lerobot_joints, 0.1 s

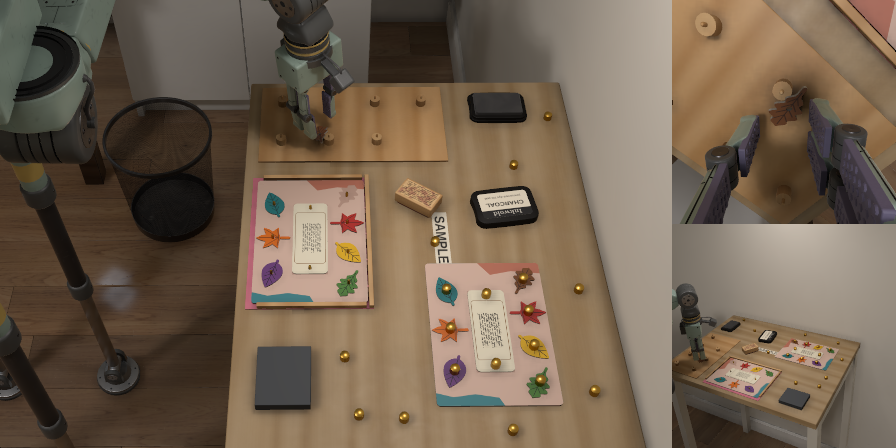R joints -89 103 77 129 77 91 8, 578 148 47, 7 6 -100, -75 -65 -9, 37. Torso joints 568. Base. Camera 602 -820 1016, 0 61 -79, 100 0 0
{"j1.pos": -88.6, "j2.pos": 103.0, "j3.pos": 77.4, "j4.pos": 128.6, "j5.pos": 77.2, "j6.pos": 90.5, "j7.pos": 7.5, "grip.pos": 31, "t1.pos": 567.9, "forward.pos": 0.0, "left.pos": 0.0, "turn_left.pos": 0.0}

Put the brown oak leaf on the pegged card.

{"j1.pos": -88.4, "j2.pos": 102.7, "j3.pos": 78.2, "j4.pos": 128.7, "j5.pos": 78.0, "j6.pos": 90.0, "j7.pos": 7.4, "grip.pos": 31, "t1.pos": 567.8, "forward.pos": -0.1, "left.pos": 0.0, "turn_left.pos": 0.0}
